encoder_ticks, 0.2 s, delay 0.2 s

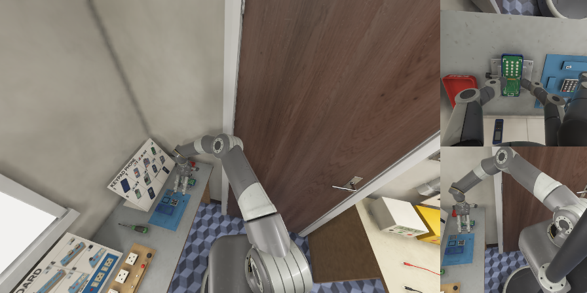R joints -12 76 36 69 -63 58 -120, 621 363 72, -1 1 -100, -95 30 1, 27, tips 0 -26 176, 30 124 157, 0 24 178, -30 124 157. Torso joints 908. Base. Camera 21 153 1000, 70 -3 -71, -5 -100 0
1909,2909,2463,2832,1330,2713,677,27,0,-26,176,30,124,157,0,24,178,-30,124,157,908,0,0,2048

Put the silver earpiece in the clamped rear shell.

1909,2907,2464,2831,1331,2717,674,36,0,-37,180,30,124,157,0,35,181,-30,124,157,908,0,0,2048
